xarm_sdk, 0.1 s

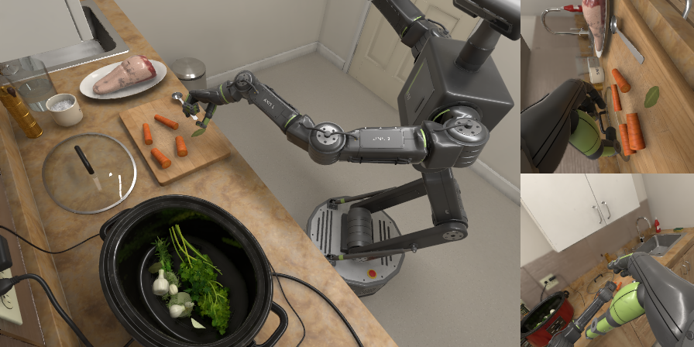R 323 -94 1409, 32 85 -41, 95 -25 21, 96, tips 15 -12 123, 21 106 124, 4 106 125, -13 107 122, -28 104 102. L 763 140 1008, 42 63 -65, -85 53 -4, 20, tips 17 -22 107, 17 -71 108, 6 -43 74, -10 -41 66, -21 -39 60. Camera 461 821 1705, 6 -61 -79, -98 -18 7
right.set_servo_cartesian([322.5, -94.0, 1408.9, 153.2, -62.6, 99.2])
right.set_gripper_position(850)
right.move_thumb(14.9, -12.0, 123.1)
right.move_index(21.1, 105.6, 124.2)
right.move_middle(3.9, 106.3, 125.3)
right.move_ring(-12.6, 106.7, 121.6)
right.move_little(-28.2, 104.3, 102.2)
left.set_servo_cartesian([762.5, 139.6, 1007.5, -176.5, 49.3, -119.3])
left.set_gripper_position(175)
left.move_thumb(17.3, -22.4, 106.8)
left.move_index(16.8, -70.9, 107.6)
left.move_middle(6.1, -43.3, 74.3)
left.move_ring(-10.0, -40.5, 65.7)
left.move_little(-20.9, -38.5, 59.6)

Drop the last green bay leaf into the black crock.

right.set_servo_cartesian([322.5, -93.9, 1408.9, 153.1, -62.5, 99.3])
left.set_servo_cartesian([761.1, 129.6, 1003.2, -175.5, 49.5, -118.7])
left.set_gripper_position(176)
left.move_thumb(17.1, -21.7, 107.0)
left.move_index(16.6, -71.5, 108.1)
left.move_middle(6.1, -43.3, 74.4)
left.move_ring(-9.9, -40.6, 65.8)
left.move_little(-21.0, -38.9, 58.9)
